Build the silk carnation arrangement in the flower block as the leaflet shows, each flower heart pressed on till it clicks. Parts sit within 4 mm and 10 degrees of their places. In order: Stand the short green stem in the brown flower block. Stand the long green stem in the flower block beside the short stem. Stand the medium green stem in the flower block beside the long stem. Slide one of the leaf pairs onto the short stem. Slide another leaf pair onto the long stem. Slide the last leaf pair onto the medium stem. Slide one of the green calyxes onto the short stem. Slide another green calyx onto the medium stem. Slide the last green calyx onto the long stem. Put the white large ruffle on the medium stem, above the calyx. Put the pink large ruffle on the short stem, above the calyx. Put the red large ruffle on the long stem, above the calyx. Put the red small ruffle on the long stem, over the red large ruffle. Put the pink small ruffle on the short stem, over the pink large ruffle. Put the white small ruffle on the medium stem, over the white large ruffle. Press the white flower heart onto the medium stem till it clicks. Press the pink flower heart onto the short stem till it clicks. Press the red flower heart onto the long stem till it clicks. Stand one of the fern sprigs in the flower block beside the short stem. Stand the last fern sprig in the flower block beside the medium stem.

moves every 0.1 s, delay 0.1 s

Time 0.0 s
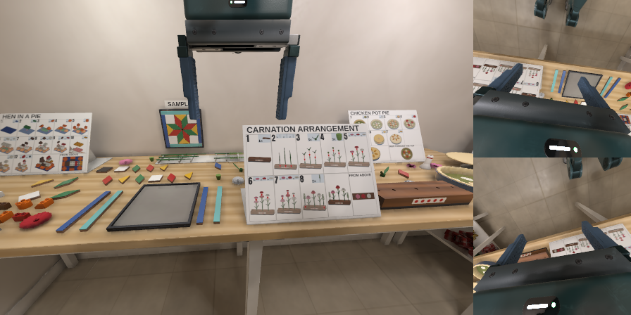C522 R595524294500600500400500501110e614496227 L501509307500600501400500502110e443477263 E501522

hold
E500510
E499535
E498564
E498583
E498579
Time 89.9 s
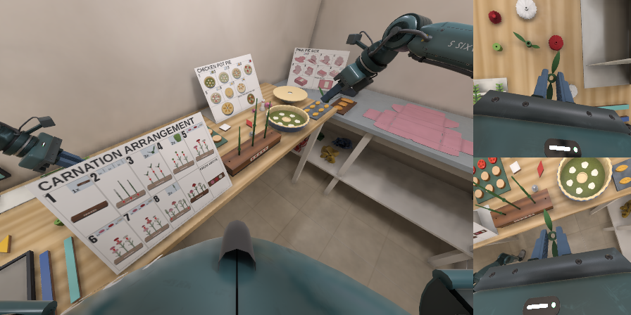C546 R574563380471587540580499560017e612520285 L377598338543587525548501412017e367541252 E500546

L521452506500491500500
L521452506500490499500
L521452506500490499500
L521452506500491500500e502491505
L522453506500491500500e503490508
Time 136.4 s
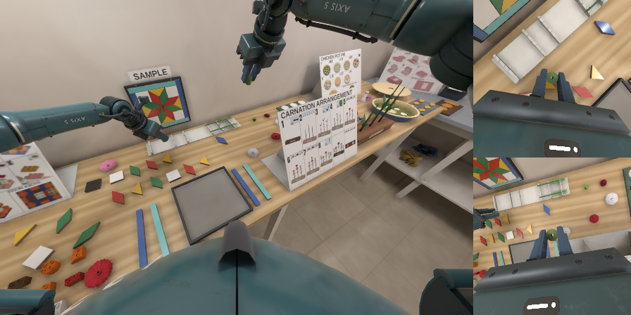C546 R507548380476587543586498551020e575510304 L426605381522586546590500457021e386539288 E500546

B509479496
R500500500 B511477496
B512474496
B513472495
B513470494
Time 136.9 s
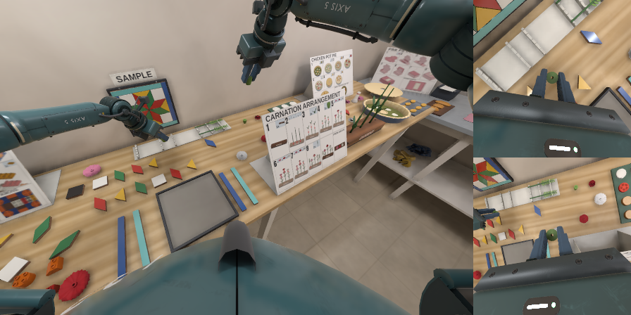C546 R507548380476587543586498550020e575510304 L426605381522586546590500457021e386539288 E500546

B514469494
B515467494
B516465494
B517464494
B517463494
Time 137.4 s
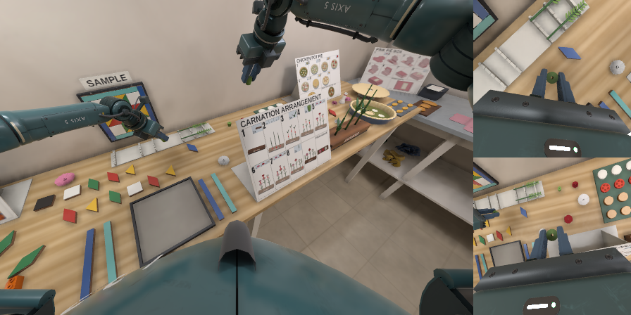C546 R507548380476587543586498551020e575510304 L426605381522586546590500457021e386539288 E500546

B517462493
B517461493
B518461493
B518461493
B518461493
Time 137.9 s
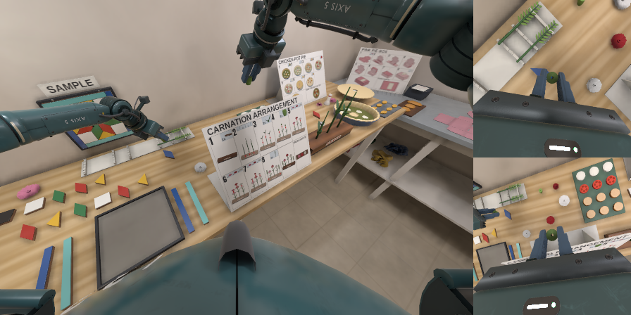C546 R507548380476587543586498551020e575510304 L425605381522586546590500457021e386539288 E500546

B518461493
B517462493
B517462494
B517463494
B516464494
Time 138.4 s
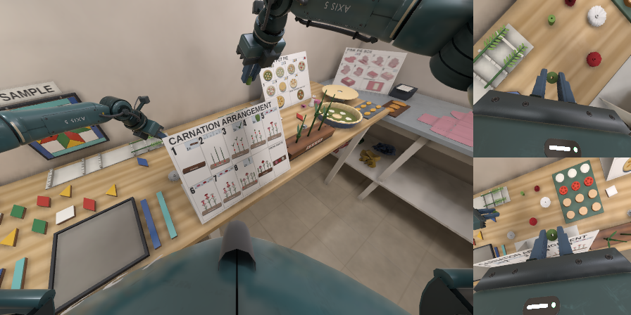C546 R507548380476587543586498551020e575510304 L426605381522586546590500457021e386539288 E500546

B515466494
L500500500 B515467494
B515469494
B514471495
B512473495
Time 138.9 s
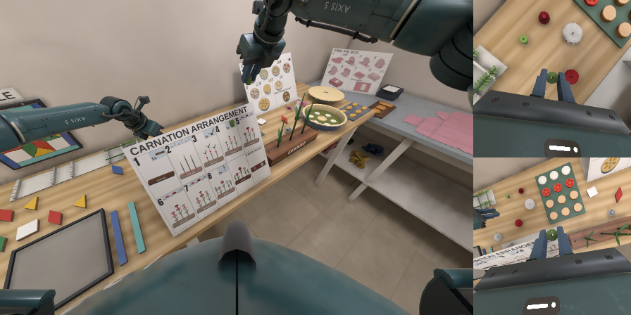C546 R507548380476587543586498551020e575510304 L426605381522586546590500457021e386539288 E500546

B511475496
B510478496
B509480496
B508483497
B507485498
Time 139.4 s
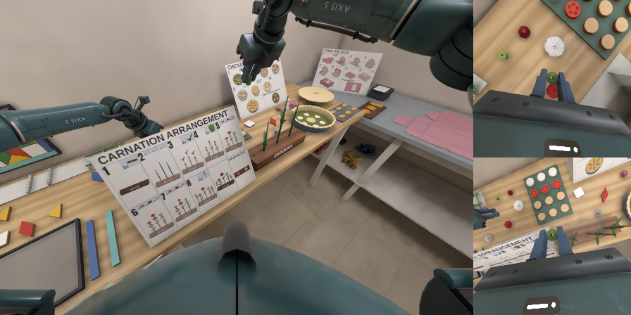C546 R507548380476587543586498551020e575510304 L426605381522586546590500457021e386539288 E500546

B506488498
B504491498
B503494499
hold
B504498498
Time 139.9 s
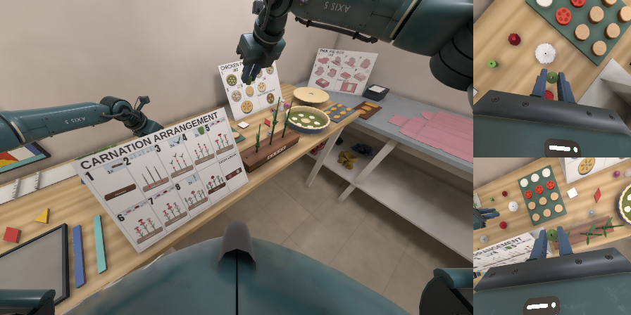C546 R507548380476587543586498551020e575510304 L426605381522586546590500457021e386539288 E500546

B514496493
B528492487
B541488481
B550485476
B554483474
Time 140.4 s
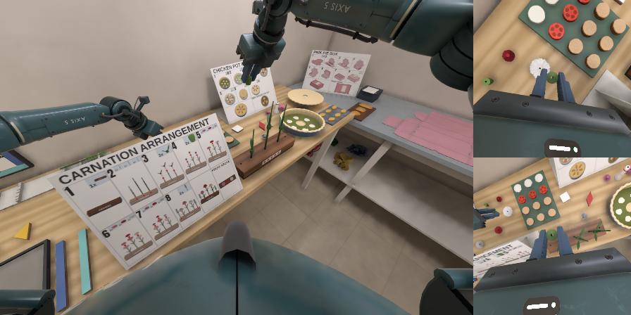C546 R507548380477587544586498550020e575510304 L426605381522586546590500457021e386539288 E500546

B553483475
B548485478
B538489482
B525493488
B510497494
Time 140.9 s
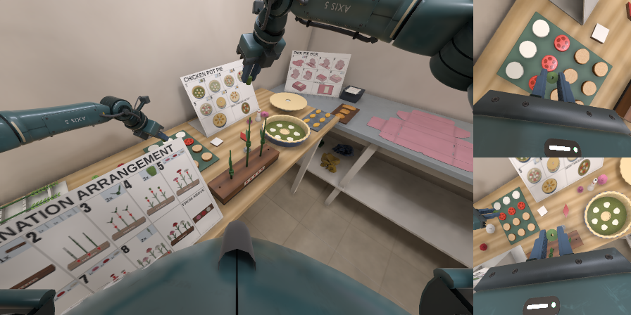C546 R507548380476587543586499551020e575510303 L426605381522586546590500457021e386539287 E500546

hold
hold
hold
hold
hold
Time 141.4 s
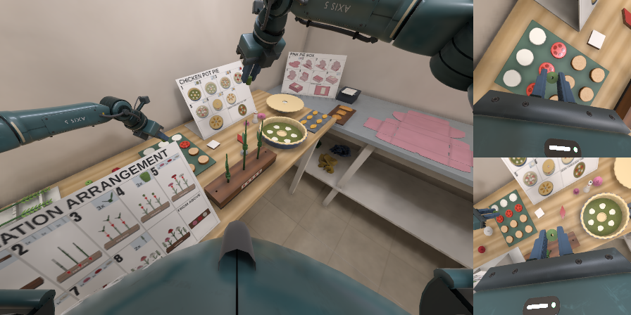C546 R507548380476587544586498551020e575510304 L426605381522586546590500457021e386539288 E500546

hold
hold
hold
L502490499
L505477496500501500500
L509465493500502500500
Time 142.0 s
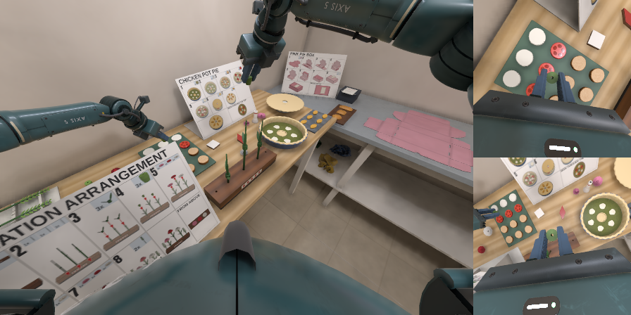C546 R507548380476587543586498551020e575510304 L426604381522586546590500457021e386538288 E500546

L513458490500503500500
L518456486
L524459481499502500500
L529465477499502500500
L533472475500502500500e500483496
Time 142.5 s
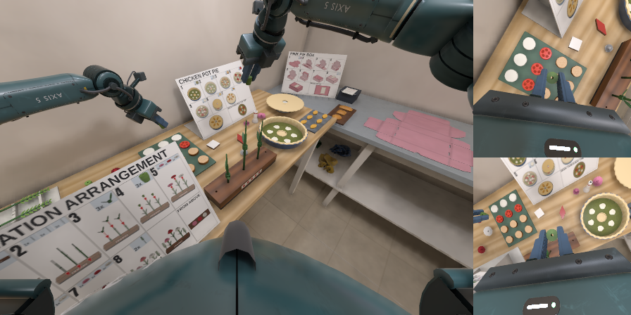C546 R507548380476587543586498551020e575510304 L434582374523586546588501453021e383530284 E500546

L537480473500502500500
L540487470
L541492469
L541497469500501500500
L542500469
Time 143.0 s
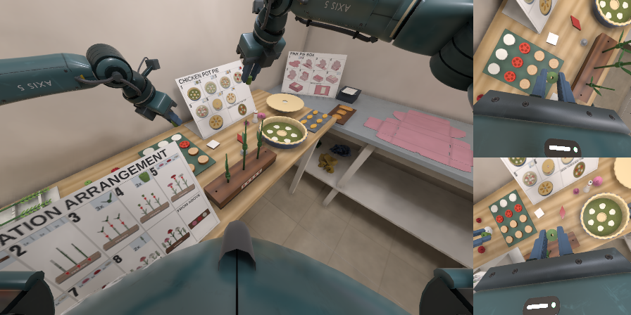C546 R507548380476587543586498551020e575510304 L455571358524586545587501451021e385523284 E500546

L541501469499501499500
L541501469e517488513
L541502469
L539508470500501500500
L536515472
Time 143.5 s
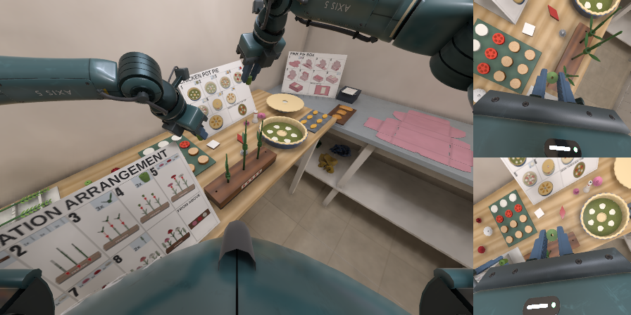C546 R507548380476587543586498551020e575510304 L477572341525586544587500450021e393517290 E500546

L527517479
L517514487
L508508494
hold
L500500500
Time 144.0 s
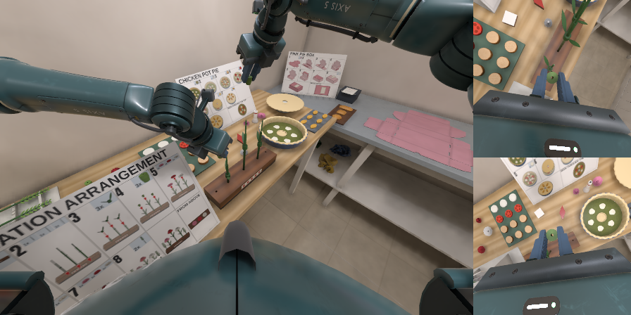C546 R507548380476587543586498551020e575510304 L490579331526586544586500449021e402518298 E500546

hold
L501500501
L504501508
L508502514
L509504514
L507506511
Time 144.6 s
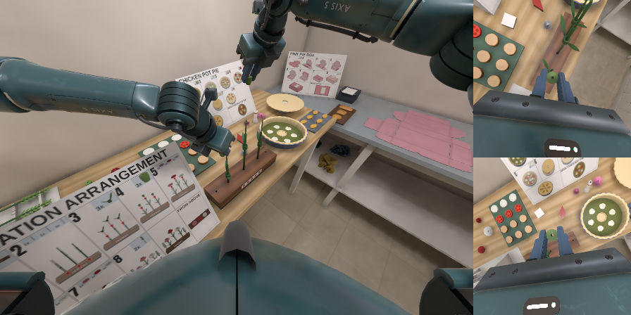C546 R507548380476587543586498550020e575510304 L492580334526586544586500449021e404519299 E500546

L503507506e506500503
L501507502
L500504500
hold
hold
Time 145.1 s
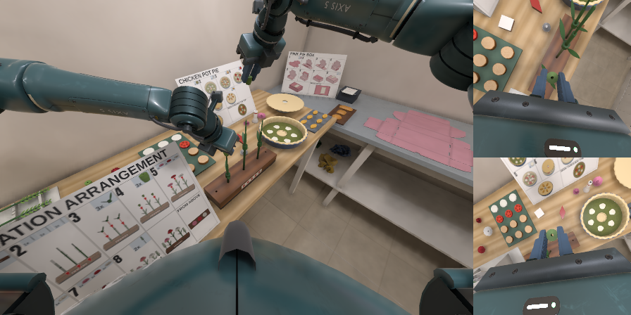C546 R507548380476587543586498551020e575510304 L494583337526586544586500449021e407520301 E500546

hold
L500509500500500500509
L500518500
L500523500
L500523500
